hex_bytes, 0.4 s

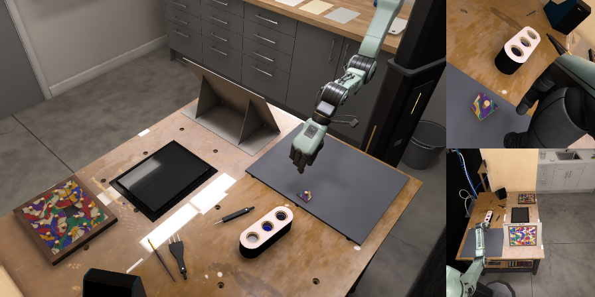R 289 920 870, 0 100 2, -70 2 -71, 17, tips 19 31 149, 20 82 150, 8 52 90, -13 49 80. Base. Camera 1027, 0 69 72, 100 0 0

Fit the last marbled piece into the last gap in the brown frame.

9D79BC9BC7FC80A682D99800800800800800800800800800800800800800800800
